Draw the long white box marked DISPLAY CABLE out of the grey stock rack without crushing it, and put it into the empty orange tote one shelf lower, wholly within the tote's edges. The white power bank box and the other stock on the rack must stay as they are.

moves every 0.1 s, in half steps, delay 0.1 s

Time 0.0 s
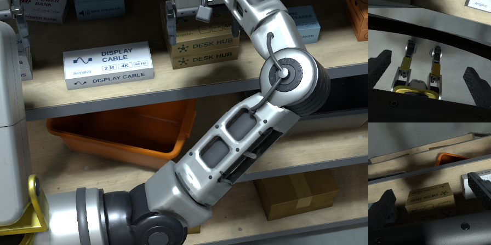C554 R507713460500600500402500482110e538668395 L413698439500600500598500518110e361656390

hold
R503500492500504498500 L500500496
R506502479498512496500 L501500488
R513506459497522492500 L504500478
R517512441495534487500 L505500470
R524520432492544485500 L505498470
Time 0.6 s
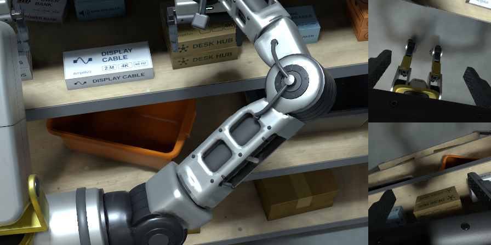C554 R509714454504600498400504494110e539668392 L413698436500600500598500518110e360656389

R528528431490550485500 L505498476
R534536431489554487500 L504500486
R538540432493556493500
R538538434496556502500e539534444 L500500500
R535536440499556512500e532528431
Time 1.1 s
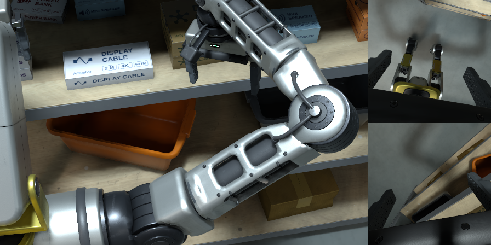C554 R517722435511599487410515540110e547672382 L414698432500600500598500518110e358654387

R521528454502550520500e528530433
R507520475503542530500e528542445
R495514493504534539500 L500500500
R485516506505528545500
R474522517506524551500
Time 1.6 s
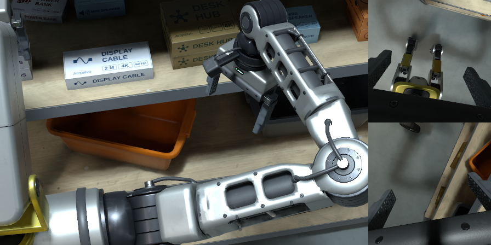C554 R520729427479597490432493573110e555683366 L414698432500600500598500518110e358655387

R467530526504520555497
R457538541502514555500
R445542556500512554500
R432540571496512552500
R420536584492510549500
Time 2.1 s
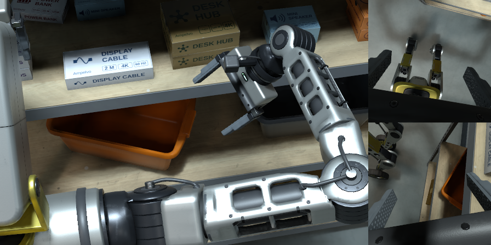C554 R508738438434575498455463581107e559695367 L414698432500600500598500518110e358655387

R413528591489508541500
R411518595486508531500
R409504594482508520500
R409496592479508508500e431578615
R411492591475510493500e421538616
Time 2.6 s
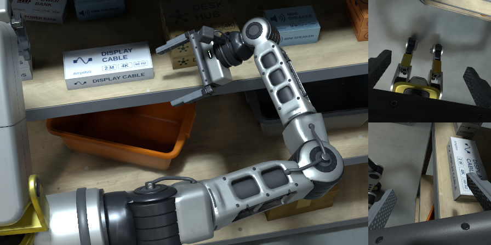C554 R485743462414552495473464589107e553725393 L414698432500600500598500518110e358655387

R412492589472510479500
R419500579471510471500
R430512567474512465500
R452518547478510467500
R471516529485508474500
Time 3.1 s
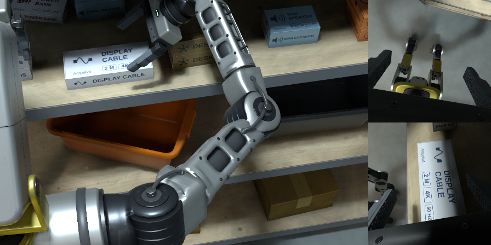C554 R463744482427567487477493597107e529727422 L414698432500600500598500518110e358655387

R486512515494506485500
hold
R502500502
R502500502500500500500
hold
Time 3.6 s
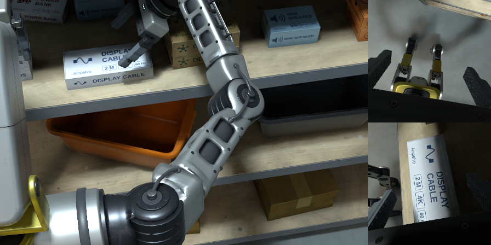C554 R461745485432572486480500598107e522724427 L414698432500600500598500518110e358655387

R500500500500500500497
R498506500
R492518499500502500497
R484532496500502498500
R478544496500502498497
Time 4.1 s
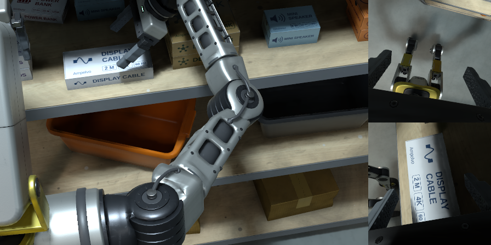C554 R459748485432572486480500598101e521725427 L414698432500600500598500518110e358655387

R476548495
R478546496500500500497
R484538496
R486530498
R488522497
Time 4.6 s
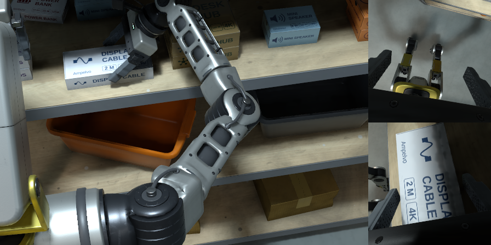C554 R454759484433573487481500598095e520731426 L414698432500600500598500518110e358655387

R492514499
R496508500
hold
hold
R500500500500500500497
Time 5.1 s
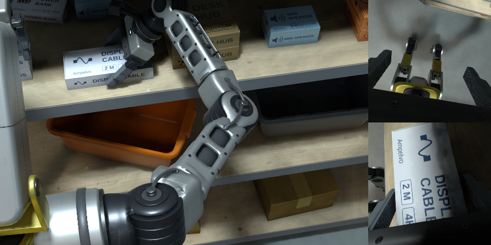C554 R453762484433573487481500598095e520733426 L414698432500600500598500518110e358655387

hold
R500500500500500500497
hold
R500500500500500500497
hold
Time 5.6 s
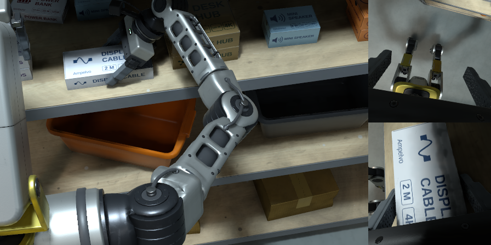C554 R453762484433573487481500598085e520733426 L414698432500600500598500518110e358655387

R500500500500500500497
hold
R500500500500500500497
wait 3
R500494500
R500488502
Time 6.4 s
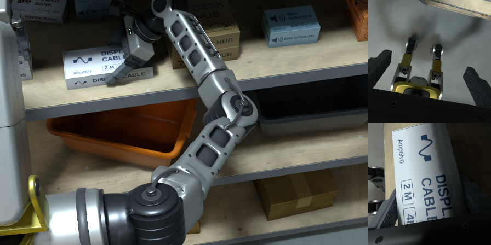C554 R453762484433573487481500598081e520733426 L414698432500600500598500518110e358655387

R500476500
R503468492500498498500
R513464473502494496500e525480493
R522468452505490494500
R535480425505482492500
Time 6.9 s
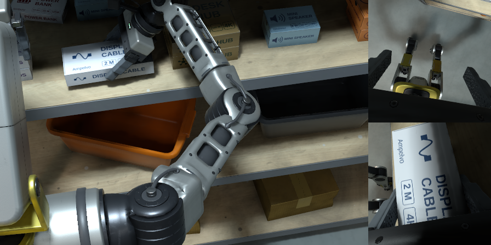C554 R454756482434574486479500598081e522730426 L414698432500600500598500518110e358655387

R543488406503476490500
R553498391499476490500
R561506384495476491500
R575516390490482499500
R583522403487488509500
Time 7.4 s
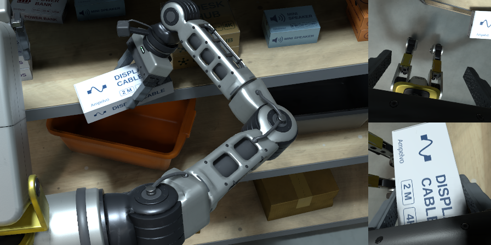C554 R466754457444579476461500592081e538728414 L414698432500600500598500518110e358655387

R584524417486492519500
R576522432487494527500
R556518452491498525500
R534514470494502519500
R514508485
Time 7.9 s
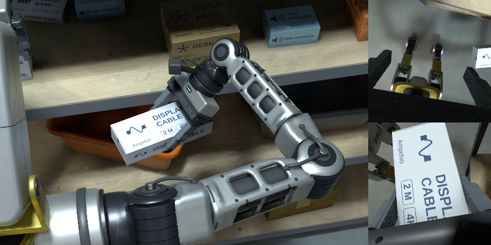C554 R485760436434567464454502589081e554723392 L414698432500600500598500518110e358655387

R504502496
R500500500498500500500
hold
hold
R500504500 L500506500
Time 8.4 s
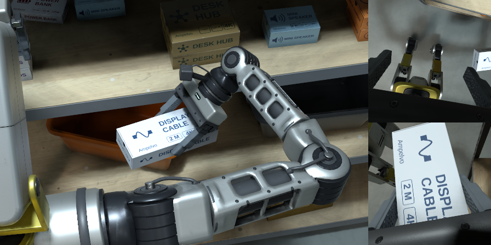C554 R487761434431563464455502589081e556721389 L414698432500600500598500518110e358655387

R500512500e500508500 L500514500e502510498
R500524500e500520500 L500524500e502524496
R500532502e500534500 L500534500e502536498
R500540500e500542498 L500542500e500542500
R500548500e500544498 L498550500e498544502
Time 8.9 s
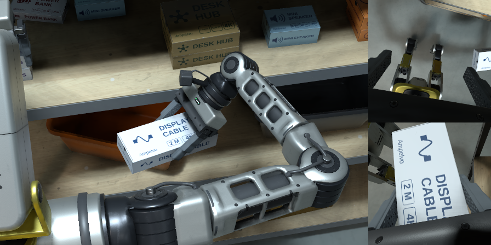C554 R487766434431563464455502589081e556725389 L414703432500600500598500518110e359659387

R500552500e500544500 L498554500e496544502
R500546500e500542500 L500548500e498542502
R500540500e500540498 L500538500e500540500
R502538500e500540498 L500536500e500540500
R502540500e500540498 L500540500e500540500
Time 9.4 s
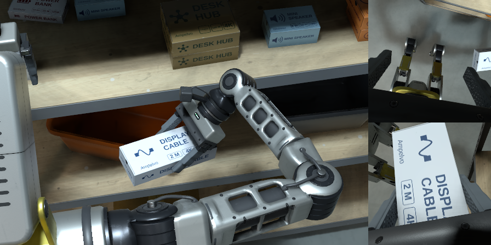C554 R487779434431563464455502589081e555737389 L414716432500600500598500518110e358671387

R500540500e500540500 L500542500e500540500
R500536500e500540500 L500540500e500540500
R500536500e500538498 L500536500e500540500
R500540500e500538500 L500540500e500540500
R500538500e500540500 L500540500e500540500
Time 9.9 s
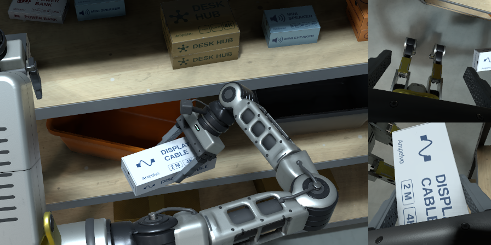C554 R487789434431563464455503589081e555748389 L414727432500600500598500518110e358681387

R500536500e500540498 L500538500e500540500
R500538500e500540500 L500538498e500540500
R500538500e500540500 L500540498e500540498
R500542500e500542500 L500542500e500542500
R500542500e500542498 L500542500e500542500
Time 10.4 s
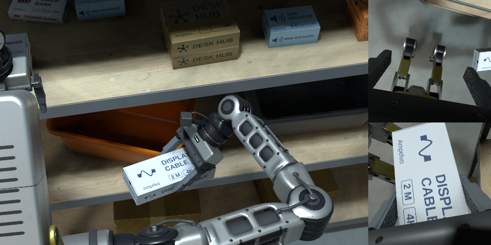C554 R487800434431563464455502589081e555759389 L414738432500600500598500518110e358692387

R500540500e500540500 L500540500e500542500
R500540500e500540500 L500542500e500542500
R500540500e500542498 L500540500e502542500
R500542500e500544498 L500542500e500542500
R500540500e500542498 L500540500e500540500
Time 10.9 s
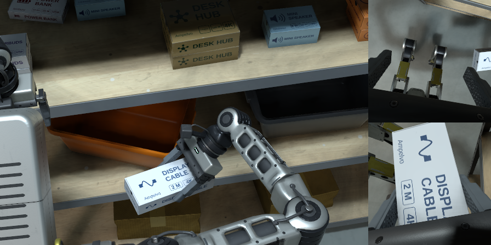C554 R487811434431563464455502589081e555770389 L414749432500600500598500518110e358703387

R500534500e500538498 L500536500e502538498
R500522500e502534498 L500526500e504534496
R500512500e500520498 L500514500e502522498
hold
hold
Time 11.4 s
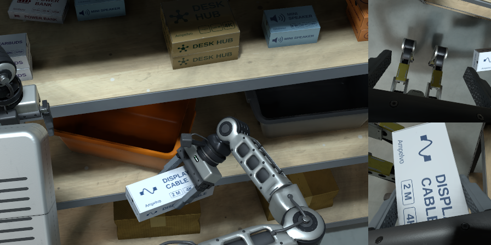C554 R487819434431563464455502589081e556779389 L414757432500600500598500518110e359713387

hold
hold
hold
R493502511502502504500
R483504526501506508500
R469506545500510514500
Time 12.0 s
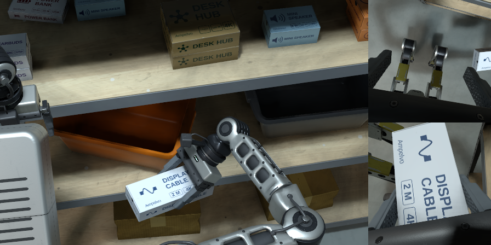C554 R487819435431562464455502589081e555779390 L414757432500600500598500518110e359712387

R457506560500512518500
R448506573500516520500
R442502582500520520500
R442498590496524518500
R445498592492526513500
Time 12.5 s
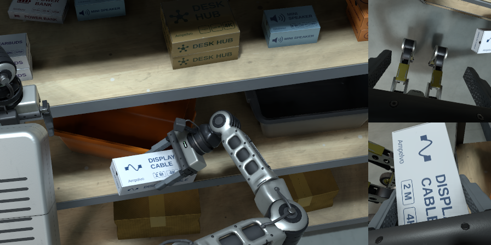C554 R475821452418550474467496594081e548789400 L414757432500600500598500518110e359713387

R451500591487528509500
R458502588483530504500
R464502587480530500500
R470502583481530494500
R477502576485528490500
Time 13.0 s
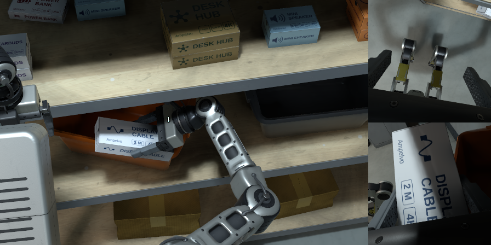C554 R463821476410542490492507599081e535796413 L414757432500600500598500518110e359712387

R483504564491524491500e472484531
R488506549495520491500e481486522
R494502534497514494500
R496500516
hold
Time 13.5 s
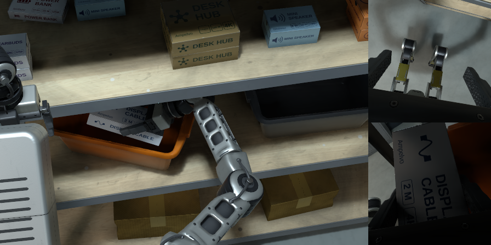C554 R458822491413548503512516598081e528794420 L414757432500600500598500518110e359713387

hold
hold
R499508512500504496500
R495516528501510492500
R487530545501518488500
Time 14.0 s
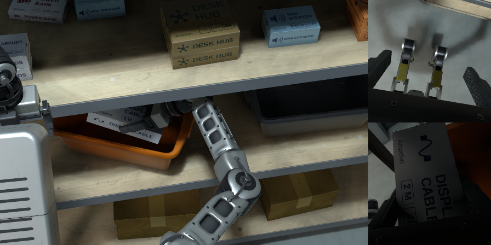C554 R458823493414550506515515598081e527794421 L414757432500600500598500518110e359713387

R481544558504524484500
R477560560504526482500
R478572552502524480500
R479576542502522482500
R482576536504520484500
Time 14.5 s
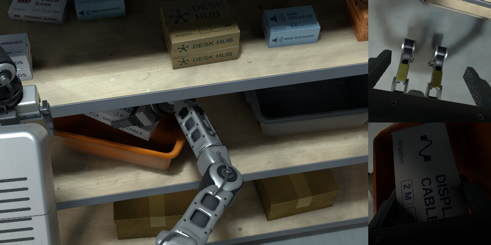C554 R452838507426563523537509593081e517795426 L414757432500600500598500518110e359713387

R484576532502518482500
R485574528502514482500
R488568521502512486500
R495562509501510490500
R500550504
